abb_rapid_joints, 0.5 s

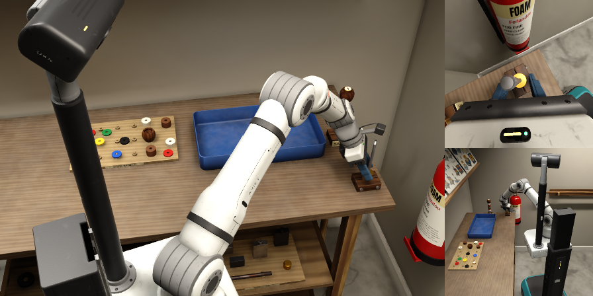R joints -32 53 81 -43 41 -82, 690 274 59, 41 -27 -87, -56 -83 -1, 42. Torso joints 551. Base. Camera -71 -582 1138, 25 69 -68, 93 -36 -2
MoveAbsJ [-31.9,52.6,81.4,-42.9,41.0,-81.8], vmax, fine, tool0;
g_MoveTo 42.0;
Set_torso [551.1];
Set_base [0.0,0.0,0.0];

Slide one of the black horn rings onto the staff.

MoveAbsJ [-38.0,43.3,89.4,-41.7,43.3,-81.1], vmax, fine, tool0;
Set_base [0.2,0.0,0.0];
